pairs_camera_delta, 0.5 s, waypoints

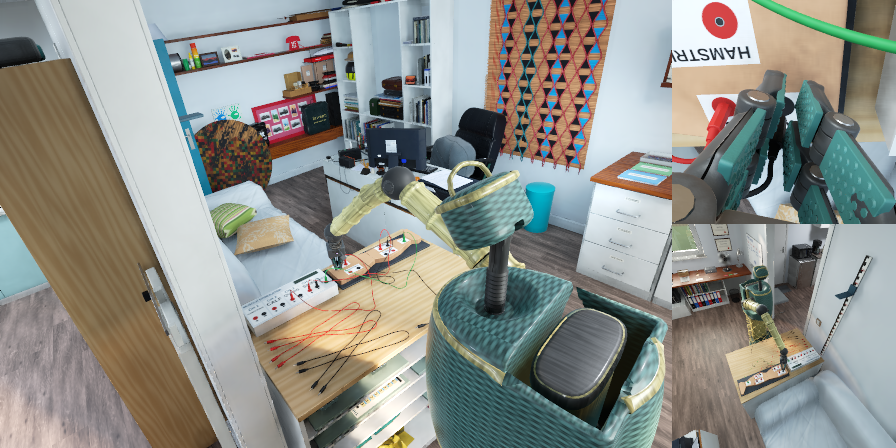R 8 195 1844, 8 68 73, -98 20 -8, 11. Base. Camera 1954, -13 -87 -48

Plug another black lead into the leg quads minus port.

position x=+0 y=+6 z=+6 rotation rx=-1.6 ry=+0.4 rz=-0.2 grip=-11 | base forward=+0 left=+0 turn_left=+0.0
